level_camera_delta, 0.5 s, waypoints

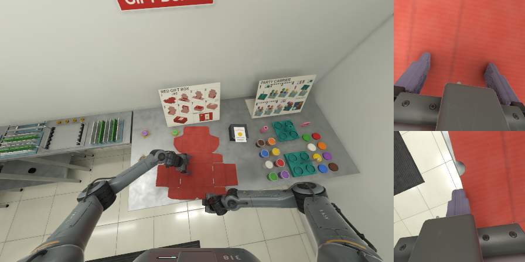R 48 927 -67, -30 95 1, 7 1 100, 0. L -51 926 157, 48 88 1, 1 0 -100, 94. Base. Head 0 66. Camera 1806, 0 91 41, 100 0 0

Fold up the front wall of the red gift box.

R501459535501492498501 L500512496500502501501 B500500500
